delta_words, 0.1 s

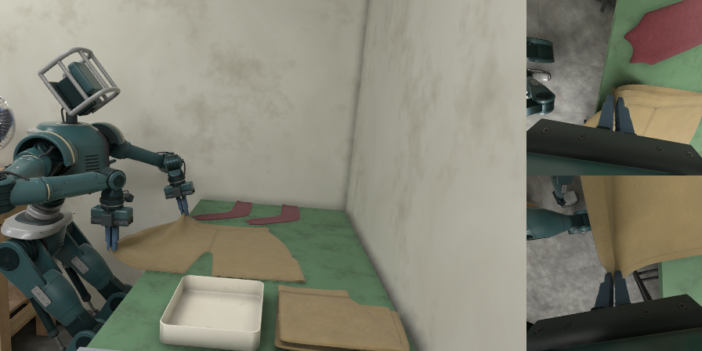R -423 487 1197, 0 100 0, 100 0 -4, 5. L -283 500 1627, 26 96 -2, 96 -26 -4, 5. Base. Camera 551, 1 20 98, 100 -7 0

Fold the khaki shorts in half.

R right 10 up 26 tipright 1 close 2 L right 6 up 14 near 1 tipright 1 close 3 B500500500
